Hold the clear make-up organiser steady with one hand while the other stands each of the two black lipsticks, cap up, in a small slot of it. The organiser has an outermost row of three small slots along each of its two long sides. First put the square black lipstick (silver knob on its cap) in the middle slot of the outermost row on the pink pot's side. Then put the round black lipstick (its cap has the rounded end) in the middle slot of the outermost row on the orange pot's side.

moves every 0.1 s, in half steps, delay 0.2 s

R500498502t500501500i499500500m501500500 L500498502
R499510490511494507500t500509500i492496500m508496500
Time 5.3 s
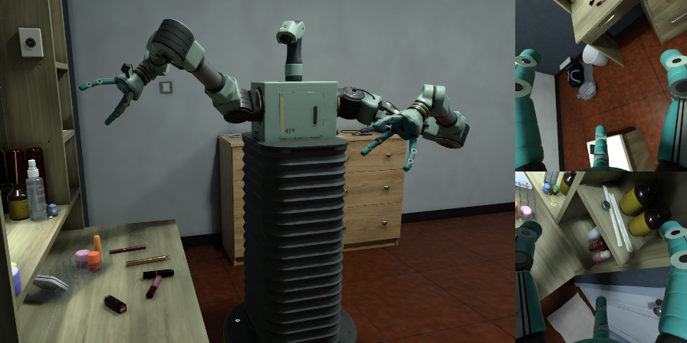C512 R378519578438558448427481566142t500418647i571541647m429541647e440471547 L584545535429555456465527590142t500582647i571459647m429459647e665544610

R497532470528484519500t500512500i490494500m510494500
R495550452543474530500t500511500i491494500m509494500
R494560444552468535500t500507499i491495499m509495499
R498562442554466534500t500506500i491495500m509495500
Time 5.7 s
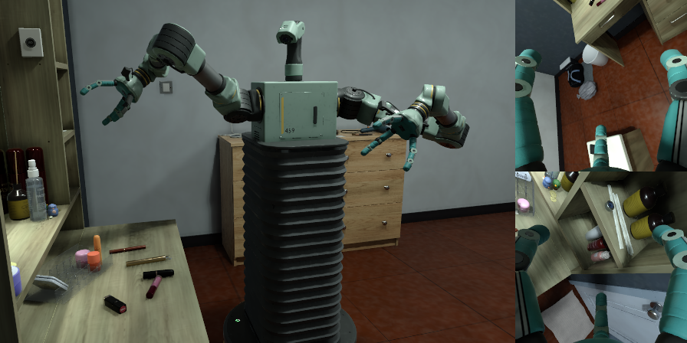C512 R377523574437559450425467557124t500430647i561535647m439535647e443479541 L584545535429555456465527590142t500582647i571459647m429459647e665544610

R502562443554466532500t500505500i491495500m509495500
R508562445556466532500t500506500i490494500m510494500
R512562446556466530500t500507500i490494500m510494500
R518562446556466530500t500508500i490494500m510494500
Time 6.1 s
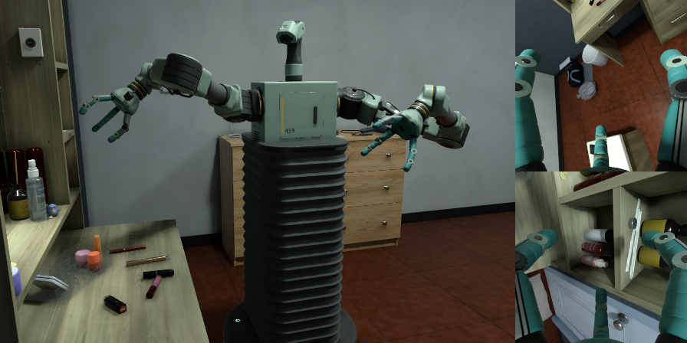C512 R377534564434562458425439526102t500437647i550529647m450529647e450499530 L584545535429555456465527590142t500582647i571459647m429459647e665544610

R523560447555466528500t500508500i490494500m510494500
R527560453557466526500t500508500i490494500m510494500e589638484
R532560458557466524500t500508500i490494500m510494500
R536558460557464524500t500509500i489494500m511494500
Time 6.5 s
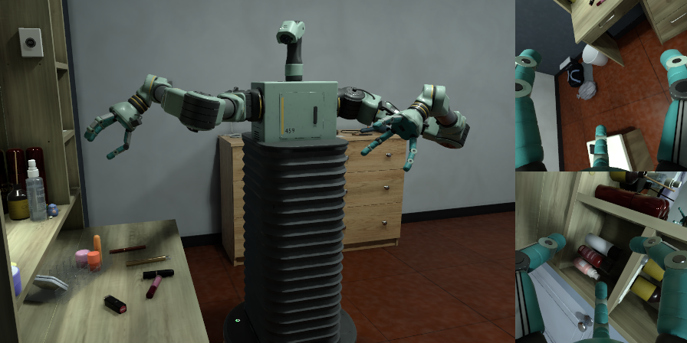C512 R380545555431564466435425488077t500447647i538522647m462522647e463523524 L584545535429555456465527590142t500582647i571459647m429459647e665544610

R538558462557464522500t500512500i489494500m511494500
R538558464559464522500t500512500i489494500m511494500
R536558464558464520500t500512500i495497500m505497500
R532558462558462518500t500512500i495497500m505497500
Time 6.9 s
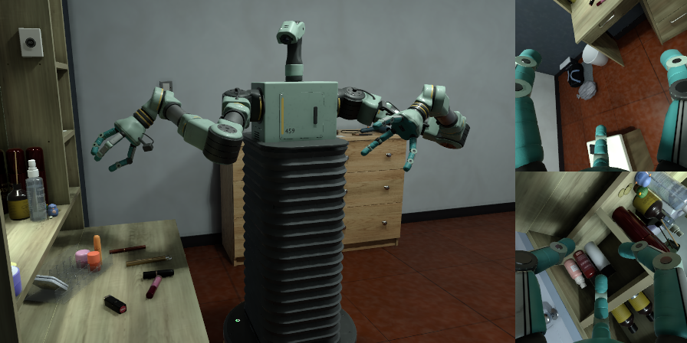C512 R386555548429566474452428450049t500461647i525515647m475515647e478544526 L584545535429555456465527590142t500582647i571459647m429459647e665544610

R530558463560462516500t500513500i496498500m504498500
R528558461560462516500t500503499i495497498m505497498
R528558459560462514500t500509496i485491493m515491493
R528556457560462512500t500504499i496497498m504497498e553562549
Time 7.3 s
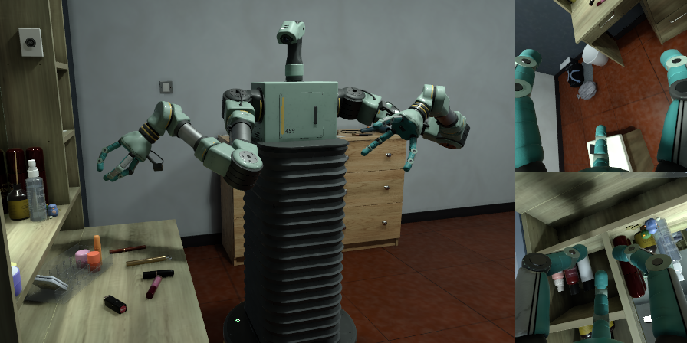C512 R391566541428567482473448419031t500474647i519511647m481511647e490562533 L584545535429555456465527590142t500582647i571459647m429459647e665544610

R525556455560464512500t500511497i490494496m510494496e549550545
R525556455559464510500t500499502i507504503m493504503e543542542
R525556455561462508500
R525554453561462506500i508505504m492505504
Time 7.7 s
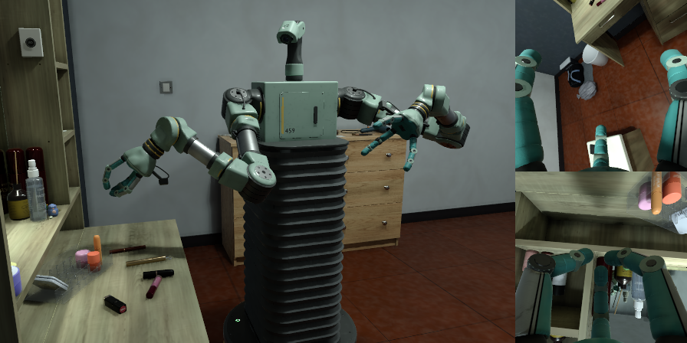C512 R395576534427568490495480402012t500482644i511506643m489506643e498571541 L584545535429555456465527590142t500582647i571459647m429459647e665544610

R525554453561462506500t500499501
R525554455561462504500
R525554455561462504500
R525552455560462500500
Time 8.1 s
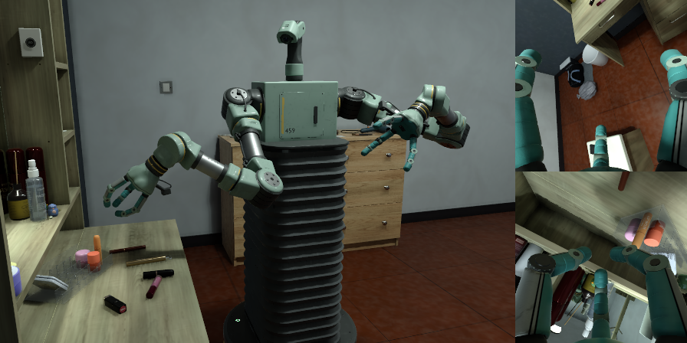C512 R400585525427568499517516403027t500478647i519511647m481511647e502576546 L584545535429555456465527590142t500582647i571459647m429459647e665544610

R525554453560462500500
R527552453560462498500
R527552455560462498500
R522540465548470497500
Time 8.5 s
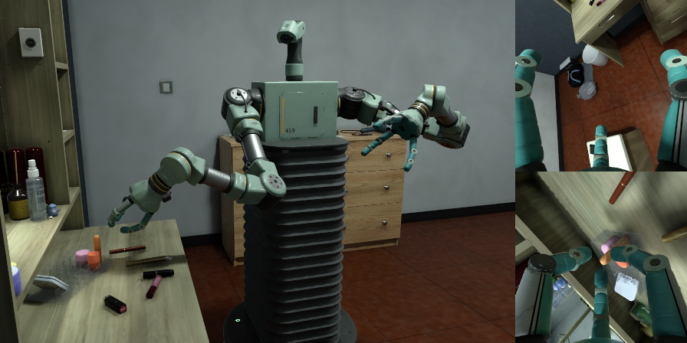C512 R404595517426567507537549421027t500478647i519511647m481511647e504578548 L584545535429555456465527590142t500582647i571459647m429459647e665544610

R512524481530482497500
R503508494
hold
R498498502498500500500
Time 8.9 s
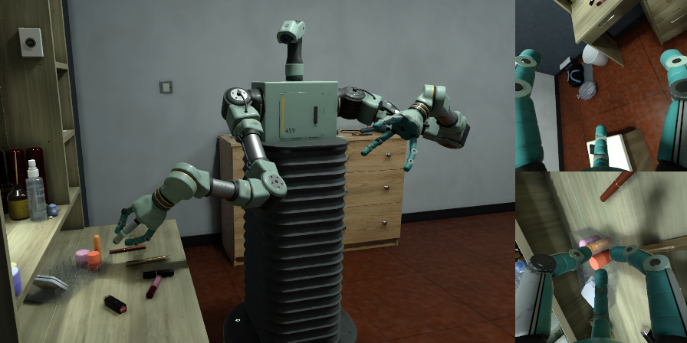C512 R407600513426567512548564439027t500478647i519511647m481511647e504577547 L584545535429555456465527590142t500582647i571459647m429459647e665544610

hold
hold
hold
hold
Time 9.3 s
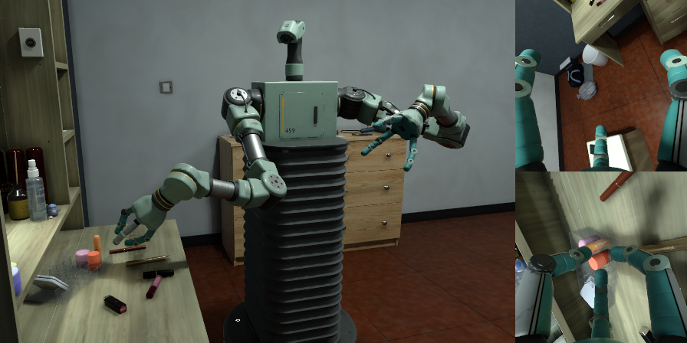C512 R407600513426567511548563439027t500478647i519511647m481511647e504577548 L584545535429555456465527590142t500582647i571459647m429459647e665544610

hold
R498496502
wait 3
R485510506
R473522507
R465532508
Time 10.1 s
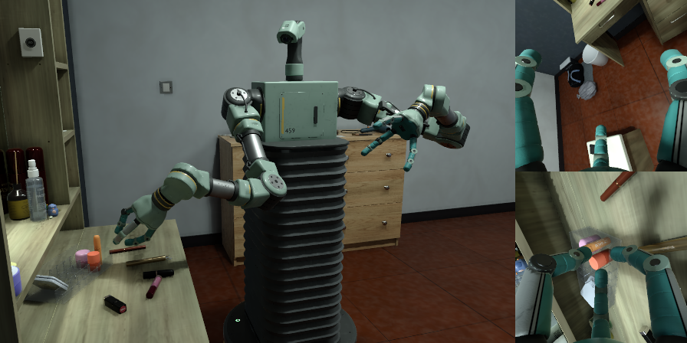C512 R407600513426567511548563439027t500478647i519511647m481511647e504578548 L584545535429555456465527590142t500582647i571459647m429459647e665544610

R466530506500498500500
R470524505
R473520507
R476518505
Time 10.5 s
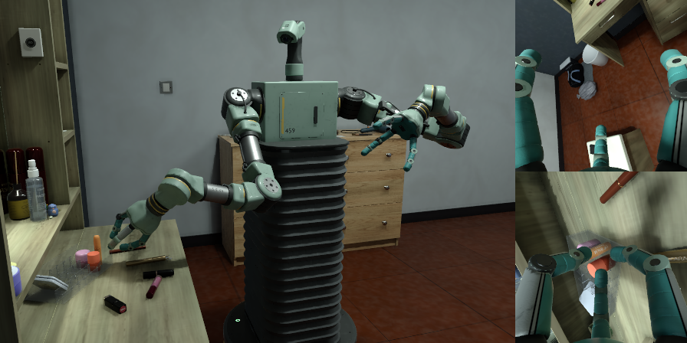C512 R402605514426567511548563439027t500478647i519511647m481511647e499581549 L584545535429555456465527590142t500582647i571459647m429459647e665544610

R479518506
R486512503
R492504503
hold
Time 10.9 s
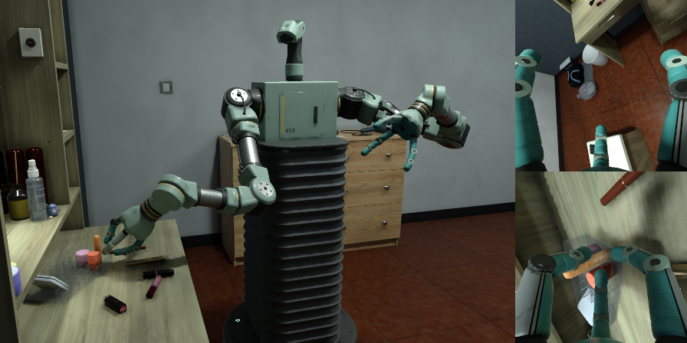C512 R398608515426567511548563439027t500478647i519511647m481511647e495583550 L584545535429555456465527590142t500582647i571459647m429459647e665544610

hold
hold
Rt500505500i495497500m505497500
hold
Rt500505500i495497500m505497500
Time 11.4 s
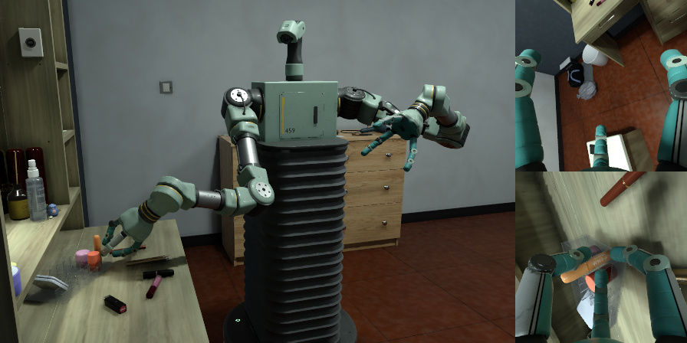C512 R397609515426567511548563439025t500479647i518510647m482510647e495583550 L584545535429555456465527590142t500582647i571459647m429459647e665544610

Rt500505500i495497500m505497500
Rt500505500i495497500m505497500
Rt500505500i495497500m505497500
Rt500505500i494497499m506497499
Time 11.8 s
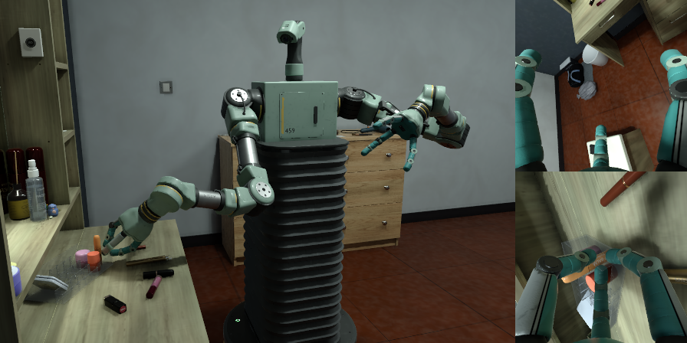C512 R397609515426567511548563439011t500486647i512507647m488507647e495583550 L584545535429555456465527590142t500582647i571459647m429459647e665544610

Rt500505500i494497499m502499499
Rt500505500i495497499
Rt500504498i494497497m508495496
Rt500511493i484491489m519489488
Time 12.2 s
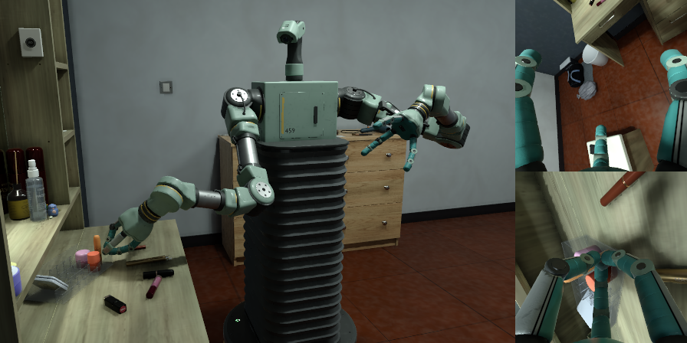C512 R397609515426567511548563439001t500492647i507503647m491505647e495583550 L584545535429555456465527590142t500582647i571459647m429459647e665544610

Rt500515490i479489484m524486483
Rm522487484
Rt500515491i480489485m523487484
Rt500516490i479489484
Ri479488484m524486483
Ri478488483m524486482
Rt500517490m525486482
Rt500517489i477488482m525485481
Rt500518489i477487482
Ri476487481m526485480
R500496502t500518488
Rt500519488i476487480m527484479
Ri475486479m527484478
Rt500519487m528484478
Rt500520487i474486478m528483477
R498496504m529483476
R487496509500496500500t500521486i473485477
R472496517500490500500
R454498525500484500500
R447498530500480500500e473518511
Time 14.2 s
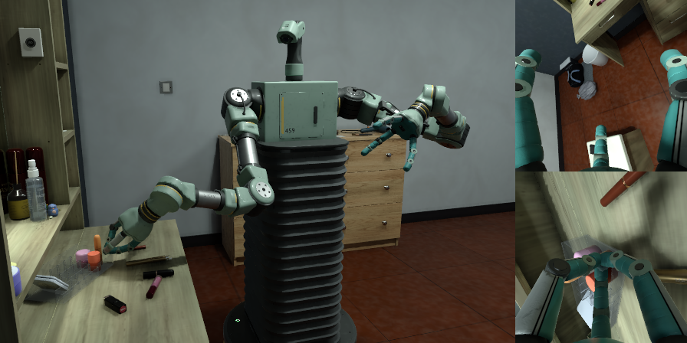C512 R396609515426567510549563440000t500493645i505502646m492505647e494584551 L584545535429555456465527590142t500582647i571459647m429459647e665544610

R444498536500480500500
R444496538500482500500
R447496546500484500500
R451496548500486500500
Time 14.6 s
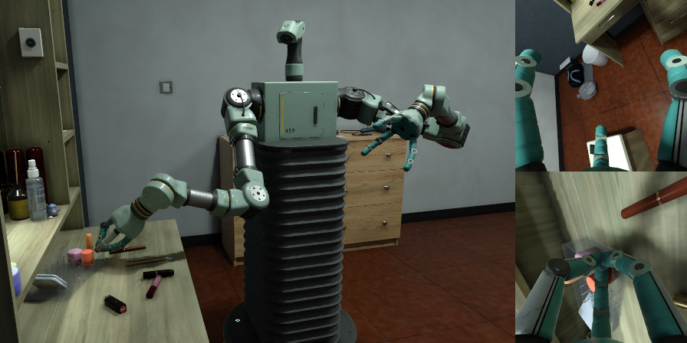C512 R388609520426567502555563446000t500493645i505502646m493505647e489587553 L584545535429555456465527590142t500582647i571459647m429459647e665544610

R460496555
R468496556
R476498555
R483496550
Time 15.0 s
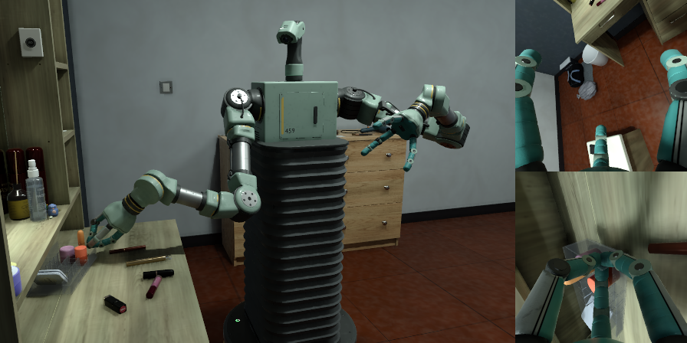C512 R380609528426567496559563450000t500493645i506502646m493505647e484591557 L584545535429555456465527590142t500582647i571459647m429459647e665544610

R489496533
R496496519
hold
hold
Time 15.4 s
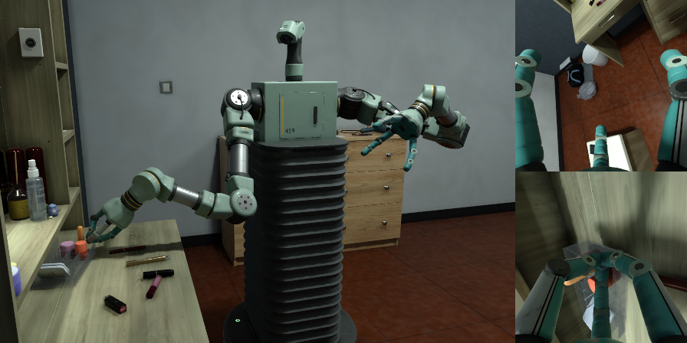C512 R377609535426567496559563450000t500493645i506502646m493505646e482594560 L584545535429555456465527590142t500582647i571459647m429459647e665544610

hold
R498498518500508500500
R496498537500518500500
R498496557500526500500
R501496564500528500500
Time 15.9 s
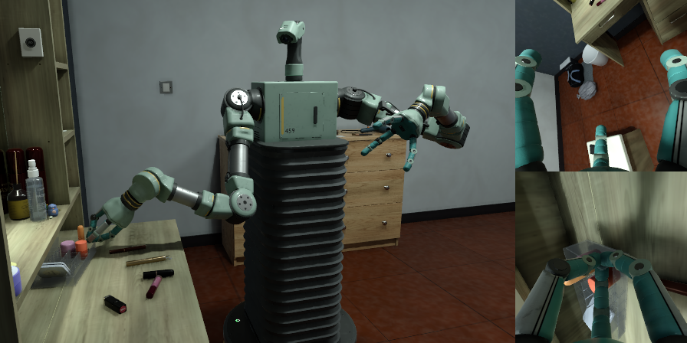C512 R377609537426567498558563449000t500493645i506502646m493505646e482594560 L584545535429555456465527590142t500582647i571459647m429459647e665544610

R507496570500528500500
R513498569500528500500
R522498570500528500500
R529498567500530500500
